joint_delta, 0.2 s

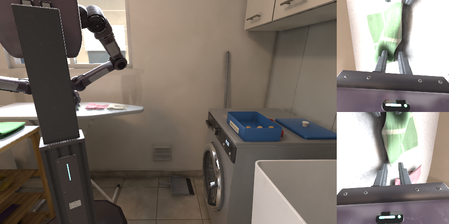R joints 40 33 -99 98 8 -79 23, 434 -109 57, 60 -25 -76, 67 -37 64, 24. L joints 22 27 -65 89 -9 -39 -39, 487 -14 56, 53 -37 -77, -67 37 -64, 24. Torso joints 929. Base. Camera -952 -27 407, 82 -49 -30, -52 -85 0

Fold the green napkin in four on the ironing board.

R495520517562491468488505 L483547522581474464525505 B500500500
